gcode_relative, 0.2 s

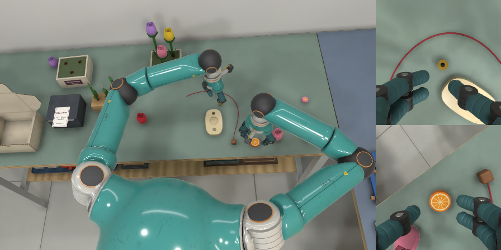R 433 -182 804, 1 0 -100, 28 96 0, 43, tips 0 -31 146, 12 30 147, -12 30 147. L 564 -8 823, 9 -4 -100, -68 -73 -3, 22, tips 0 20 145, 12 -19 147, -12 -19 147. Base. Camera -85 -172 1908, 42 19 -89, 26 -96 -9

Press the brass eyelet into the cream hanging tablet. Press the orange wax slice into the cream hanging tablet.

T1 G91 G1 X-0.1 Y0.0 Z-0.7 A0.0 B0.0 C0.0 S43.5
T2 G91 G1 X2.5 Y-9.7 Z-7.0 A1.3 B3.6 C0.4 S22.2
